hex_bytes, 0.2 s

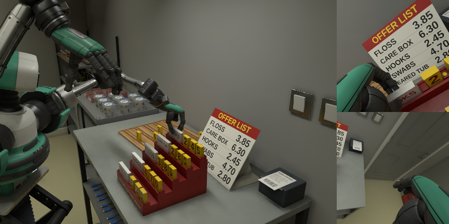R -174 161 621, 0 100 0, 99 0 -11, 96, tips 15 -12 123, 21 106 124, 4 106 125, -13 107 122, -28 104 102. L 26 467 1074, 4 100 0, -87 4 -49, 12, tips 15 -31 124, 23 -58 126, 6 -58 125, -10 -42 56, -22 -42 51. Base. Camera 660, 0 34 94, 100 1 0

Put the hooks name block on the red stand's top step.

800800800800800800000800800800800800800800800800800800800800800800800800800800800800D778038158058027DF8038017DF805800800800800800800800800800
